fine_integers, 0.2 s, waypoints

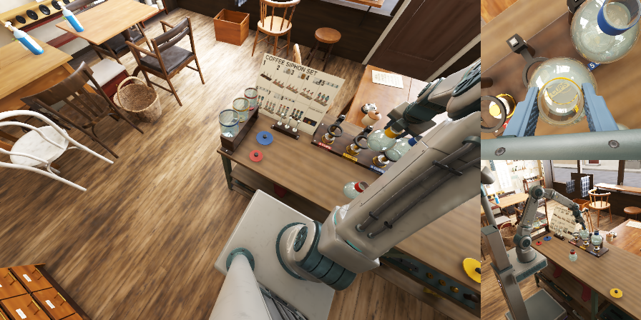R 611 -131 1016, 32 -18 -93, -50 -87 -1, 43. Base. Camera -23 183 1521, 39 23 -89, 52 -86 0
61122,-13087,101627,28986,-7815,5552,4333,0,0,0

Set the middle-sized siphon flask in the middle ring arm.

64544,-11016,99627,28983,-7817,5558,3335,-2,0,0
